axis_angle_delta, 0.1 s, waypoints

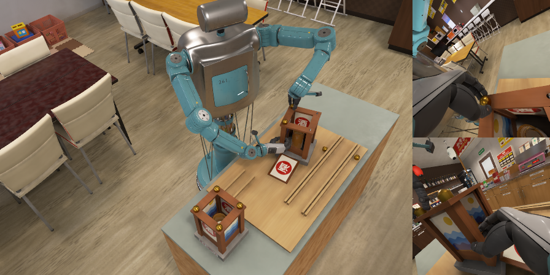R 433 121 932, -56 75 -34, 80 60 -1, 18, tips 16 30 124, 21 62 125, 4 64 126. L 358 222 1055, 0 0 -100, 94 -35 0, 21, tips 15 -28 124, 24 -64 125, 7 -65 125. Base. Camera 1280 -565 2101, -65 22 -73, 42 90 -10

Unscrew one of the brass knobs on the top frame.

right position: -0.1 0.0 0.0; gripper: 0.3; thumb: 0.3 2.1 -0.7; index: -0.1 -1.4 -0.5; middle: 0.0 -0.6 -0.3
left position: -0.1 0.0 0.0; rotation: 0.00 0.00 1.00 28.0; gripper: 0.3; thumb: 0.2 -1.4 -0.4; index: -0.1 0.5 -0.2; middle: -0.1 0.7 -0.3
base: 0.0 0.0 0.0
